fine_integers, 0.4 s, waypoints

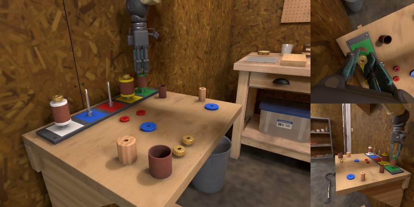R 847 -588 995, 0 0 -100, -43 90 0, 25. Base. Camera 631 208 1165, 19 -91 -37, -98 -19 -4
84731,-58795,99523,-6932,30610,-30,2527,0,0,0

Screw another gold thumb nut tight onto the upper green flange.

84794,-58777,99670,-6997,30575,-81,3543,21,1,4
